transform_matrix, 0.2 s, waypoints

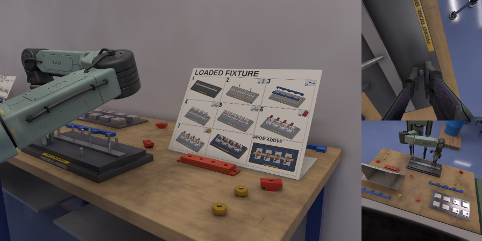R 616 246 918, 0 0 -100, -87 50 0, 9. Base. Camera 32 -540 1164, 87 45 -22, 46 -89 -2
matrix: -0.500 -0.866 0.004 0.616 -0.866 0.500 0.003 0.246 -0.004 -0.002 -1.000 0.918; gripper: 0.009
base: 0.000 0.000 0.000

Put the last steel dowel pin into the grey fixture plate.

matrix: -0.505 -0.863 -0.004 0.616 -0.863 0.505 -0.002 0.246 0.004 0.002 -1.000 0.917; gripper: 0.025
